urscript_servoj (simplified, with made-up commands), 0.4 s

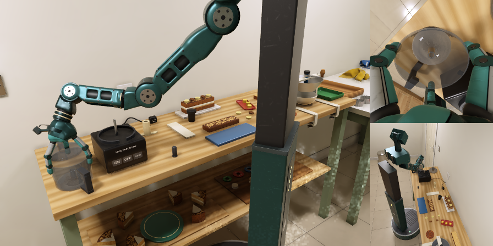R joints -29 41 59 32 -76 125, 541 315 89, 0 0 -100, -14 -99 0, 134, tips 0 -74 153, 66 38 153, -65 38 153. Torso joints 790. Base. Camera -272 910 619, 44 -80 -41, -89 -46 -5
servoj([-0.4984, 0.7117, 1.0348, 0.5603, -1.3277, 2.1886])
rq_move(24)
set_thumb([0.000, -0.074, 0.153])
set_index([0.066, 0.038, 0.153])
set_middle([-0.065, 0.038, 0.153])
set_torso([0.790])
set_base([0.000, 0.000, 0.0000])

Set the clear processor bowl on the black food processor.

servoj([-0.5654, 0.6527, 1.3028, 0.5416, -1.5022, 2.3006])
rq_move(50)
set_thumb([0.000, -0.043, 0.155])
set_index([0.021, 0.013, 0.152])
set_middle([-0.021, 0.012, 0.152])
set_base([0.000, 0.000, 0.0003])
